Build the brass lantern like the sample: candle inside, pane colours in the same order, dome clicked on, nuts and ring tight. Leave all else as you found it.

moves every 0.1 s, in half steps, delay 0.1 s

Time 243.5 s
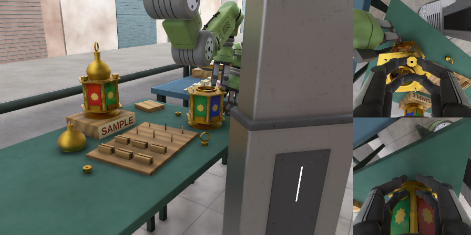C519 R547593540469593480555500417017t519483647i518517647m482516647r482483646e601530485 L538562521488599502484500401016t519515645i518483645m482495641r482505641e511520454

Re500498496 L508500512500608498500t500477489i500533483m500520489r500480489e492486486
L510500510500608500500t500478490i500531484m500518490r500482490
L514500506502608500500t500479491i500529486m500516491r500483491
L514500504502608500500t500481492i500528487m500515492r500485492
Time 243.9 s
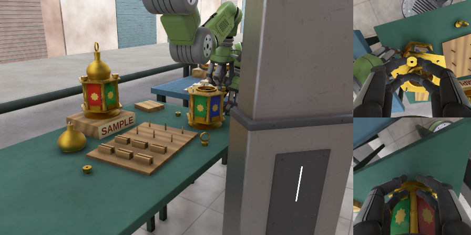C519 R547593540469593480555500417017t519483647i518517647m482517646r482483646e601530485 L540562524493599509418500442016t519515646i518483646m482495642r482505642e510518451

L514500502500608498500i500526488m500514493r500486493
L514500498500608500500t499482492i500524489m500512494r500488494
L514500494500608500500t499484493i500523490m500510495r500489495
L514500492500608500500t500485494i500521491m500509496r500491496
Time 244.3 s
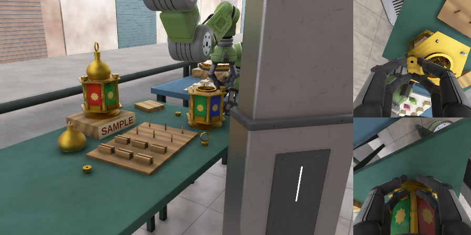C519 R547593540469593480555500417017t519483647i518517647m482517646r482483646e601530485 L543562525502599511402500518016t519516646i518483646m482495642r482505642e509516450

L512500490500608498500i500520492m500508496r500492496e500500500
Re500502498 L510500488500608498500t500486494i500519492e502504502
L508500486500606498500i500518493m500507497r500493497e502506506
Re502504496 L506500484500608500500t500487495e504496506
